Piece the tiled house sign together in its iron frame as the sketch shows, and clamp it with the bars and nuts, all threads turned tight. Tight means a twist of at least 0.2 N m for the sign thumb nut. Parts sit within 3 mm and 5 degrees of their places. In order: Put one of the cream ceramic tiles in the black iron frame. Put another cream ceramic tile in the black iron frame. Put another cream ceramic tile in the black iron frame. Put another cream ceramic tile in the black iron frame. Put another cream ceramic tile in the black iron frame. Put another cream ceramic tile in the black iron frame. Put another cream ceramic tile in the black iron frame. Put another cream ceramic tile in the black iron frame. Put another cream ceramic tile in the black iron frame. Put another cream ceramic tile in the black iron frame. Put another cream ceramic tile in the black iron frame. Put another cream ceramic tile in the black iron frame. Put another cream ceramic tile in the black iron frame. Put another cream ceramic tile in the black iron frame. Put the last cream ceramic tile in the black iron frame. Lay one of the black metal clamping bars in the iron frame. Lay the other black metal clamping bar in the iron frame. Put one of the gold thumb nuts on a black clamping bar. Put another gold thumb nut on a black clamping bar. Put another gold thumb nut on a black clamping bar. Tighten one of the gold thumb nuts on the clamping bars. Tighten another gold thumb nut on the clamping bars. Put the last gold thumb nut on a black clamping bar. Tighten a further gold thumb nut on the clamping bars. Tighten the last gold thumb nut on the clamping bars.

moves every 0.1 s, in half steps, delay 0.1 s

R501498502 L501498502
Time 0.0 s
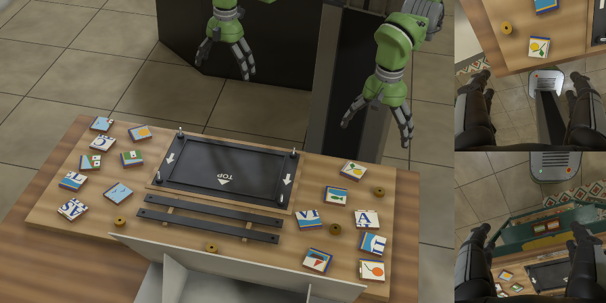C542 R496722583500600500587500451126t518426647i518574647m482574647r482426647e537687641 L585722516500600500413500549126t518574647i518426647m482426647r482574647e619685581

R501494502 L501492502
R501480502e500482500 L501480502e500482500
R501464502e500466500 L501464502e500468500
R501456502e500458500 L501456502e500458500
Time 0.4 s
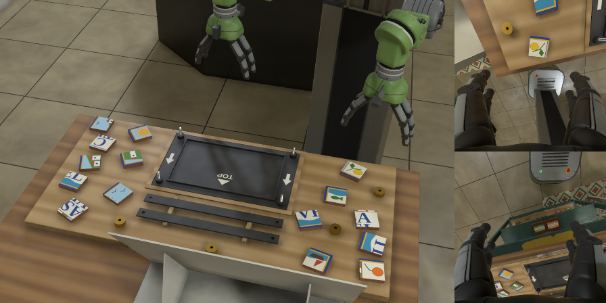C542 R496717582500600500587500451126t518426647i518574647m482574647r482426647e537683641 L585718516500600500413500549126t518574647i518426647m482426647r482574647e619681581

R502462503e500462500 L501460502e500460500
R501472502e500472500 L501474502e500472500
hold
hold
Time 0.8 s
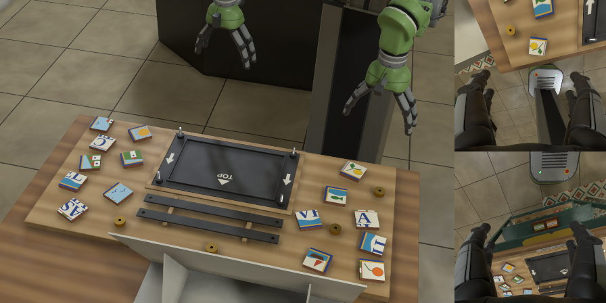C542 R496712583500600500587500451126t518426647i518574647m482574647r482426647e537677641 L585712516500600500413500549126t518574647i518426647m482426647r482574647e619675581

L501498502
hold
hold
B501499501
B506494503
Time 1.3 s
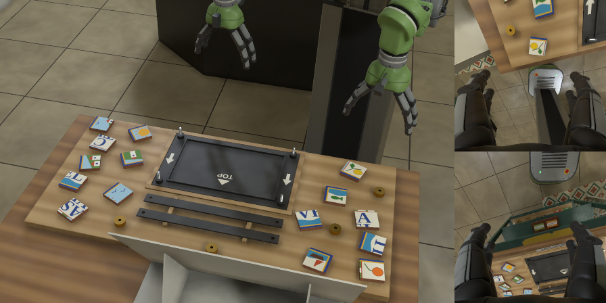C542 R496712582500600500587500451126t518426647i518574647m482574647r482426647e537677641 L586712516500600500413500549126t518574647i518426647m482426647r482574647e619675581

B513486507
B521478512
B529471516
B536464519
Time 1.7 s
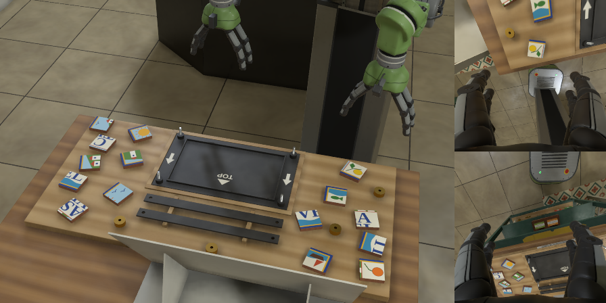C542 R490711578500600500588500453126t518426647i518574647m482574647r482426647e526677636 L581712514499600500412500547126t518574647i518426647m482426647r482574647e609675579

B541458522
B545455525
B547453526
B548452526
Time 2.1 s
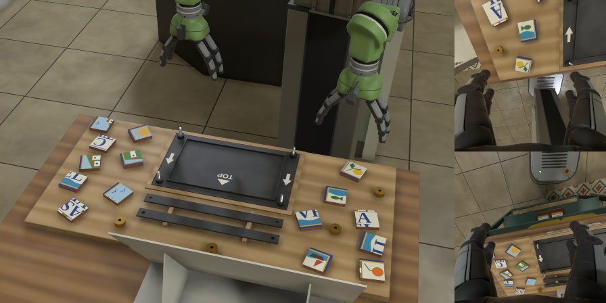C542 R469712564500600500591500459126t518426647i518574647m482574647r482426647e501677624 L564712506500600500409500541126t518574647i518426647m482426647r482574647e588675573

B548452526
B545455525
B542458523
B538461521
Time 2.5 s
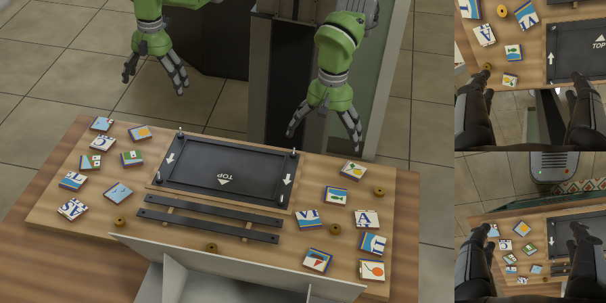C542 R448712546500600500594500466126t518426647i518574647m482574647r482426647e477677610 L547712496500600500406500534126t518574647i518426647m482426647r482574647e567675565

L505498504 B532467518
B525474514
B518482509
B509490505
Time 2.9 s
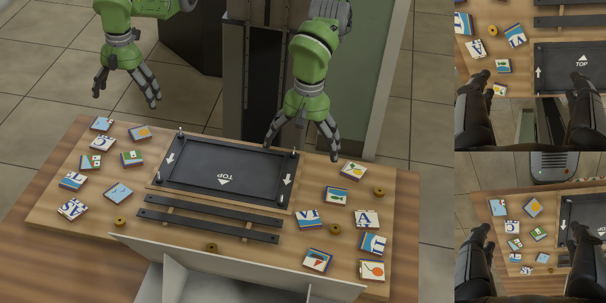C542 R434712534500600500596500471126t518426647i518574647m482574647r482426647e462677601 L536712489500600500404500529126t518574647i518426647m482426647r482574647e555675560

hold
hold
hold
hold
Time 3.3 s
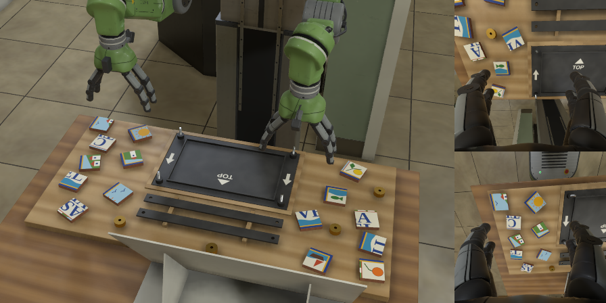C542 R434712534500600500596500471126t518426647i518574647m482574647r482426647e462677600 L536712489500600500404500529126t518574647i518426647m482426647r482574647e554675559

hold
hold
hold
hold
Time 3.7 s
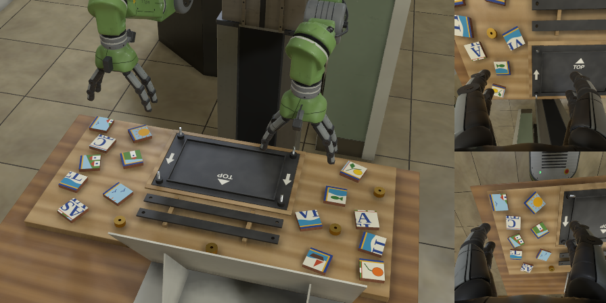C542 R434712533500600500596500471126t518426647i518574647m482574647r482426647e461677600 L536712488500600500404500529126t518574647i518426647m482426647r482574647e554675559

hold
hold
R501498502
R500494500 L500494500
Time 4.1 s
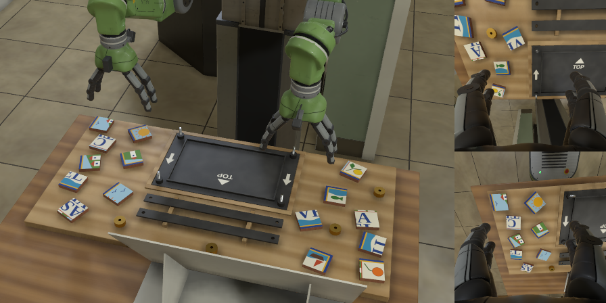C542 R434712534500600500596500471126t518426647i518574647m482574647r482426647e461677600 L536712489500600500404500529126t518574647i518426647m482426647r482574647e554675559

R500488500e499488498 L498488501e499488498
R500488503e500488500 L500486503e500486500
hold
L502498503
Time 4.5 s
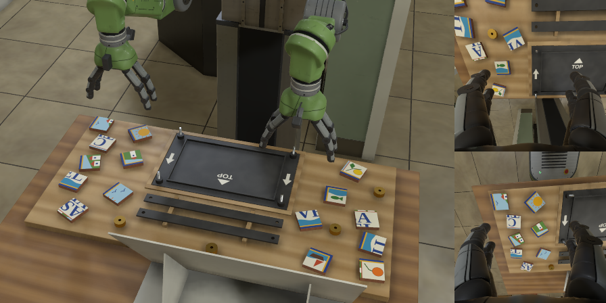C542 R434710533500600500596500471126t518426647i518574647m482574647r482426647e461675600 L536710489500600500404500529126t518574647i518426647m482426647r482574647e554673559

hold
hold
R480574489500504500500t500502500i500499500m500499500r500501500 L511506505500466500500t500498500i500502500m500502500r500498500
R456640479500508500500t500507500i500493500m500493500r500507500e489578484 L522518511500432500500t500493500i500507500m500507500r500493500e502508503
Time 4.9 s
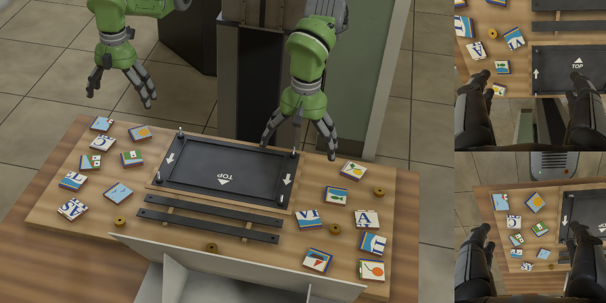C542 R434711533500600500596500471126t518426647i518574647m482574647r482426647e461679599 L536710489500600500404500527126t518574647i518426647m482426647r482574647e554674559

R431630482500512500500t500512500i500488500m500488500r500512500 L534542518500408500500t500488500i500512500m500512500r500488500
R425580494496512501500t500511500i500489500m500489500r500511500e490522490 L544562525500396500500t500489500i500511500m500511500r500489500e515540539
R444548507497510502500t500509499i500490499m500490499r500510499 L553566531500390500500t500491500i500511500m500511500r500489500
R474534516t500506500i500489500m500489500r500511500 L559562532499390498500t500494500i500511500m500511500r500489500
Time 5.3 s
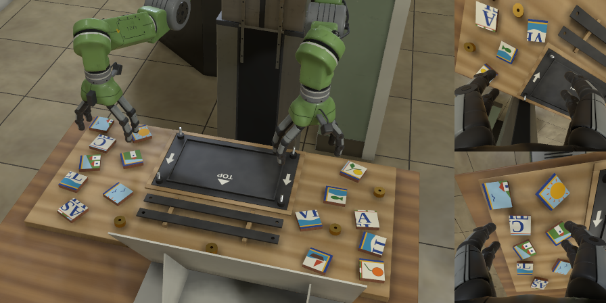C542 R420735530501600501593499464107t518439647i518562647m482562647r482438647e458687596 L544720492500600501409500459107t518562647i518438647m482438647r482562647e557681566

R494518512t500505500i500489500m500489500r500511500 L561556531499390498500t500495500i500511500m500511500r500489500
R501506504498502501500t500505500i500488500m500488500r500512500e502502503 L559550529500392500500t500495500i500511500m500511500r500489500e508538533
R500500500498502501500t500506500i500489500m500489500r500511500 L558538528500392500500t500494500i500511500m500511500r500489500
Rt500507500i500489500m500489500r500511500 L557524529502390499500t500492500i500511500m500511500r500489500
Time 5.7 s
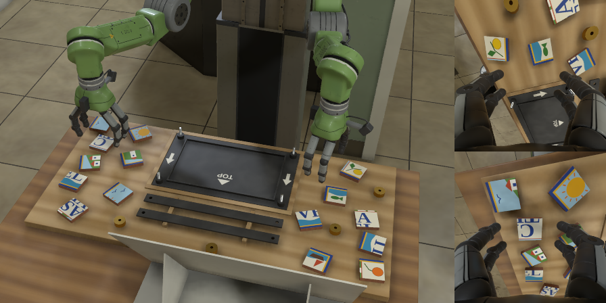C542 R418739532501600500592500462087t518446647i518549647m482549647r482451647e458688597 L557732499499600500466500406088t518555647i518451647m482451647r482549647e559691574

Rt500508500i500490500m500490500r500510500 L557514529502390499500t500492500i500511500m500511500r500489500
Rt500509500i500495500m500495500r500505500 L557510529502390499500t500491500i500505500m500505500r500495500
Rt500509500i500496500m500496500r500504500 L551516528502390499500t500491500i500505500m500505500r500495500
Rt500509500 L543524523502396499500t500491500i500502500m500502500r500498500
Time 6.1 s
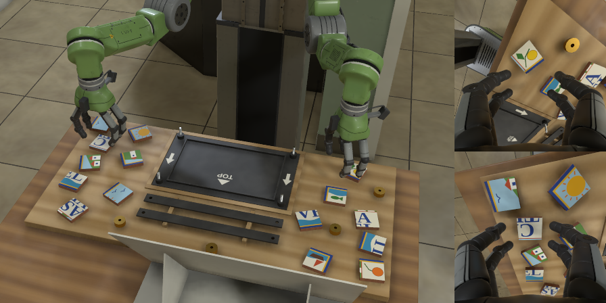C542 R418739532500600500592500462068t518455647i518539647m482539647r482461647e458688597 L568735504499600500545500411068t518545647i518461647m482461647r482539647e559695578

R501498502t500500499i500494499m500494499r500506499 L529522517500422497500t500501499i500505499m500505499r500495499
Rt500505499i500487498m500487498r500513498 L516512509500452497500t500496499i500512498m500512498r500488498
Rt500501500i500499500m500499500r500501500 L508504504500478500500t500499500i500502500m500502500r500498500
Rt500508499i500494499m500494499r500506499 Lt500491499i500507499m500507499r500493499
